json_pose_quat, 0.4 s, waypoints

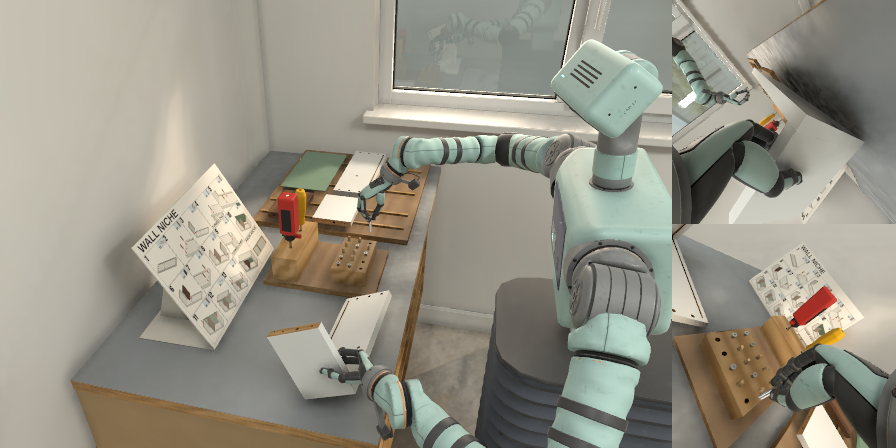R 504 -318 148, 0 0 -100, 94 33 0, 0, tips 12 34 104, 20 47 106, 5 45 105. L 491 183 103, 98 -3 -21, 3 100 0, 11, tips 13 -24 104, 20 -48 105, 6 -48 105. Base. Camera 268 936 912, 22 -82 -52, -97 -25 -2
{"right": {"position": [0.504, -0.318, 0.148], "rotation": [0.001, -0.578, -0.816, 0.001], "gripper": 0.000, "thumb": [0.012, 0.034, 0.104], "index": [0.020, 0.047, 0.106], "middle": [0.005, 0.045, 0.105]}, "left": {"position": [0.491, 0.183, 0.103], "rotation": [0.627, 0.015, 0.779, -0.009], "gripper": 0.011, "thumb": [0.013, -0.024, 0.104], "index": [0.020, -0.048, 0.105], "middle": [0.006, -0.048, 0.105]}, "base": [0.000, 0.000, 0.000]}

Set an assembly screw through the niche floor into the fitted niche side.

{"right": {"position": [0.504, -0.319, 0.147], "thumb": [0.013, 0.035, 0.104], "index": [0.020, 0.046, 0.105], "middle": [0.005, 0.046, 0.105]}, "left": {"position": [0.511, 0.182, 0.110], "rotation": [0.560, 0.014, 0.829, -0.005], "gripper": 0.000, "thumb": [0.018, -0.064, 0.080], "index": [0.016, -0.029, 0.095], "middle": [0.004, -0.027, 0.092]}, "base": [0.000, 0.001, 0.000]}
